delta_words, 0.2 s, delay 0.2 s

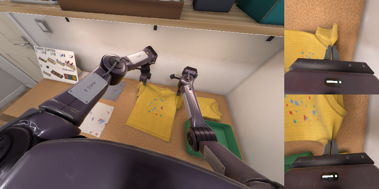R 278 587 430, 0 100 0, 37 0 93, 3. L 22 588 535, 0 100 0, 37 0 93, 3. Base. Camera 705, 0 81 59, 100 0 0

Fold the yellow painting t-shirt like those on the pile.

R up 2 tipaway 0 close 1 L up 3 near 1 tipaway 0 close 1 B500500500
